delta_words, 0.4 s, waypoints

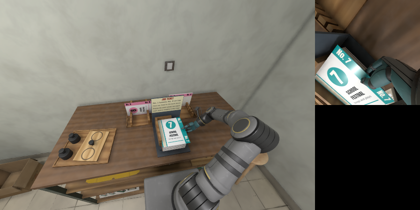R 175 606 424, -96 24 -13, 23 97 3, 0, tips 13 32 104, 17 44 105, 3 44 105. Base. Camera 696, 0 67 74, 100 0 0

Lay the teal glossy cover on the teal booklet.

R right 0 open 12t500495500i500508500m500507500 B500500500
